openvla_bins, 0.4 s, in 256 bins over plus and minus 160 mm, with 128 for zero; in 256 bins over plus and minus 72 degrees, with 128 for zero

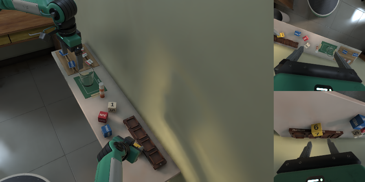R -10 224 891, 35 7 93, -82 -45 35, 55. L -260 -132 866, -7 67 74, -66 -59 47, 110. Camera 894, 7 -67 -74

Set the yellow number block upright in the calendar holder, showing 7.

131 138 141 128 128 128 127 128 128 128 128 128 128 255
